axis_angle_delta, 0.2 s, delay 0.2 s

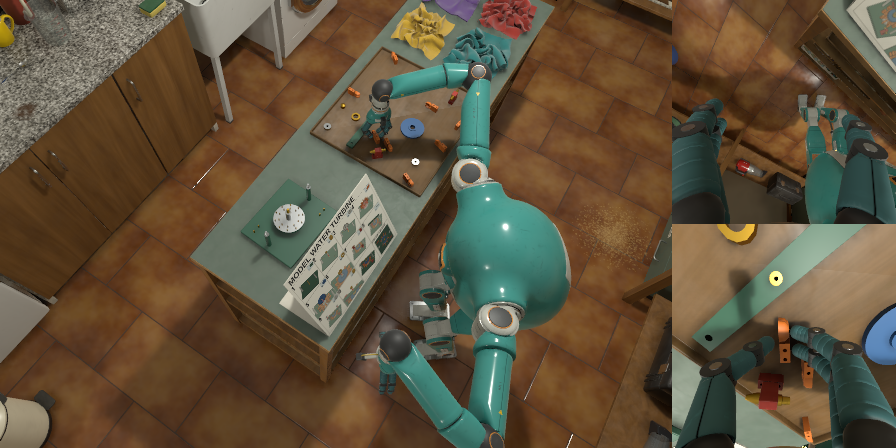R 342 -533 37, 0 0 -100, -95 -32 0, 18, tips 0 -19 145, 12 15 147, -12 17 147. L 387 311 170, -1 0 -100, 0 -100 0, 126, tips 0 75 145, 12 -74 147, -12 -74 147. Base. Camera 557 521 1520, -3 -42 -91, -100 3 2

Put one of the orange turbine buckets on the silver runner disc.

right position: 0.0 0.0 -0.5; rotation: -0.32 -0.93 0.20 0.1; gripper: 0.0; thumb: 0.0 0.6 0.0; index: 0.0 -0.7 -0.1; middle: 0.0 -0.7 0.0
left position: 0.0 0.0 0.0
